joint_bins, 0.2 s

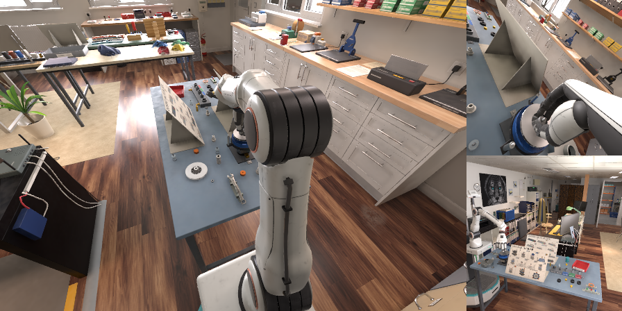R joints 9 14 99 -54 56 57, 660 -191 157, 0 -1 -100, 51 -86 1, 16, tips 22 49 176, 33 85 178, 9 86 178, -14 57 93, -30 56 84. Torso joints 460. Base. Head -22 45. Camera 17 125 689, 66 -27 -71, -37 -93 0

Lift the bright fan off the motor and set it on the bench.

128 128 128 128 128 128 0 129 137 124 128 124 126 127 124 126 128 127 127 129 128 126 128 128 128 128 128 128
